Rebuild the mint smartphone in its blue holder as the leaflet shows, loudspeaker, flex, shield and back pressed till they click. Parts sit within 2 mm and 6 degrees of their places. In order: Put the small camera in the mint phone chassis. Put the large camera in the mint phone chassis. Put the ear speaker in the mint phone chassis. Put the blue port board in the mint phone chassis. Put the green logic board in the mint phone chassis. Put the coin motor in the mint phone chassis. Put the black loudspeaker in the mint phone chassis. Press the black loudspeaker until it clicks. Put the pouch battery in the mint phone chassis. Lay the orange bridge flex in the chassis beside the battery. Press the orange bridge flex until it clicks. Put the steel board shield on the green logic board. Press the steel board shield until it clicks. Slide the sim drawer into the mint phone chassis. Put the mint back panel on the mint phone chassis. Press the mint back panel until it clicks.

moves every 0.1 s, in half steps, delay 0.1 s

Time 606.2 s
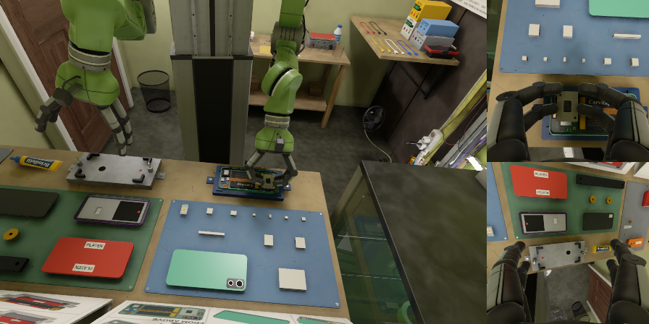C545 R428585352468594490405468505126t518426647i518574647m482574647r482426647e436551430 L525626361496587452400499505019t518520629i518485628m482478631r482521631e540572468

L499512518502502500500
hold
hold
hold
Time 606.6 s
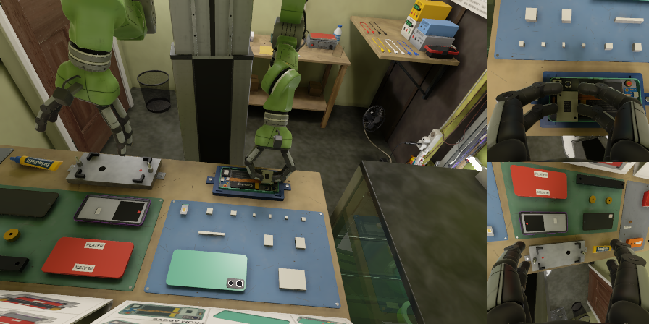C545 R428585352468594490405468505126t518426647i518574647m482574647r482426647e436551430 L525628364496588453400498506019t518520629i518485628m482478631r482521631e541571470

hold
hold
L500500498
hold
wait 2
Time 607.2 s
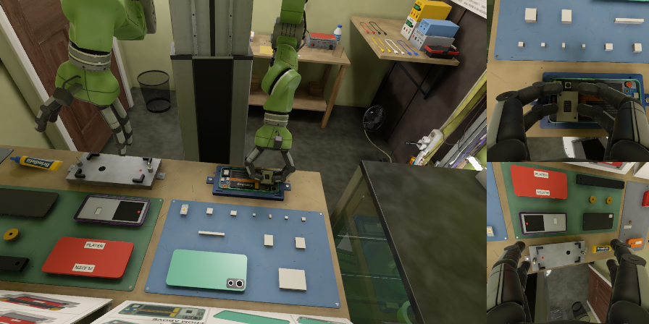C545 R428585352468594490405468505126t518426647i518574647m482574647r482426647e436551430 L525628364496588453400498506019t518520629i518485628m482478631r482521631e540571469

L498504502500498500500
L498506502
L500504502
hold
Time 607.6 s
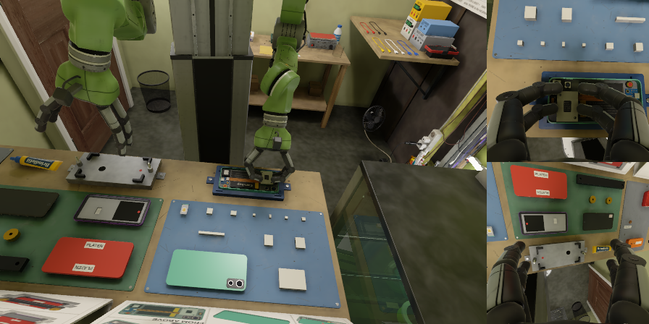C545 R428585352468594490405468505126t518426647i518574647m482574647r482426647e436551430 L525629364496588453400498505019t518520629i518485628m482478631r482521631e541571469

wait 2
Li500499501r500494498
Lt500502501i500496502m500502499r500498499
Lt500504501i500492502m500499499r500502499
Li500491502m500497500r500503500
Lt500502501i500494501r500503499
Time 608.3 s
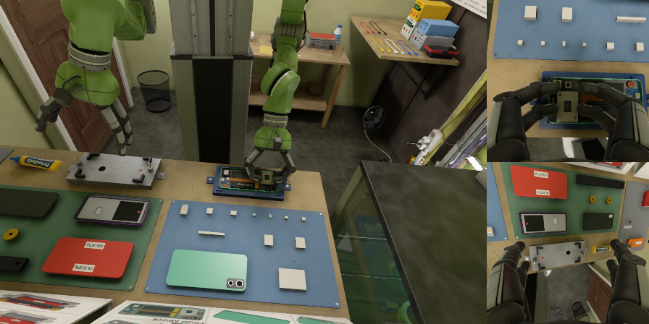C545 R428585352468594490405468505126t518426647i518574647m482574647r482426647e436551430 L525629364496588453400498505029t518524630i518479630m482477630r482523631e541571469

Lr500502500
hold
hold
L500494500
L500482502
